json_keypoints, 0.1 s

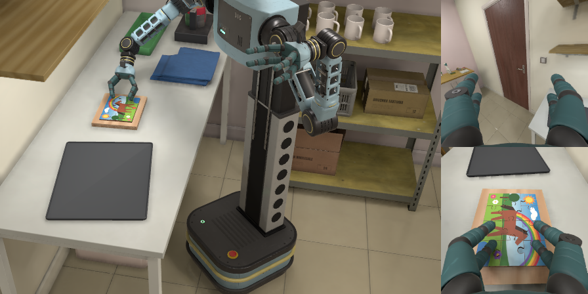R 366 -419 56, 51 57 -64, 77 -64 3, 59, tips 19 -38 131, 19 38 131, -19 38 131, -19 -39 132. L 362 469 627, 99 -8 -7, -9 -99 -12, 112, tips 19 66 131, 19 -66 131, -19 -66 131, -19 66 131. Base. Camera 1248 1504 1381, -47 -64 -60, -82 56 4
{"right": {"points": [305.7, -487.6, 133.0, 335.9, -393.3, 54.5, 396.9, -444.0, 57.2], "thumb": [18.6, -37.7, 131.1], "index": [18.6, 37.9, 131.3], "middle": [-18.6, 37.9, 131.0], "ring": [-18.6, -39.0, 132.1]}, "left": {"points": [242.6, 478.2, 636.0, 356.0, 403.4, 619.3, 367.7, 533.6, 635.4], "thumb": [18.6, 66.1, 131.0], "index": [18.6, -66.1, 131.0], "middle": [-18.6, -66.1, 131.0], "ring": [-18.6, 66.1, 131.0]}, "base": [0.0, 0.0, 0.000]}

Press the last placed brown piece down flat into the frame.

{"right": {"points": [283.9, -485.5, 138.0, 310.5, -387.7, 62.4, 371.7, -438.5, 60.1], "thumb": [18.6, -37.6, 131.0], "index": [18.6, 38.2, 131.3], "middle": [-18.6, 38.0, 130.9], "ring": [-18.6, -38.4, 131.0]}, "left": {"points": [242.4, 478.4, 636.1, 355.8, 403.6, 619.5, 367.6, 533.8, 635.4]}}
